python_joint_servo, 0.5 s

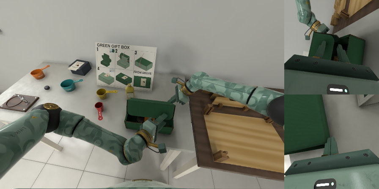R joints 69 37 -88 71 118 -62 -42, 531 -166 932, 7 49 -87, 99 -13 0, 0. L joints 62 16 -117 111 -17 -74 44, 375 -98 999, 70 -68 -22, -26 4 -96, 38. Torso joints 441. Base. Head 0 49. Camera 113 0 1476, 66 0 -75, 0 -100 0
right.servo_j([1.197, 0.644, -1.543, 1.244, 2.062, -1.080, -0.726])
right.gripper.move(0.000)
left.servo_j([1.086, 0.277, -2.045, 1.929, -0.292, -1.295, 0.764])
left.gripper.move(0.038)
torso.move(0.441)
base.move(0.000, 0.000, 0.000)
head.move(0.002, 0.850)

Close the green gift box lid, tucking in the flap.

right.servo_j([1.191, 0.642, -1.546, 1.244, 2.056, -1.072, -0.725])
right.gripper.move(0.005)
left.servo_j([1.222, 0.296, -1.972, 2.037, 0.189, -1.159, 0.696])
left.gripper.move(0.053)
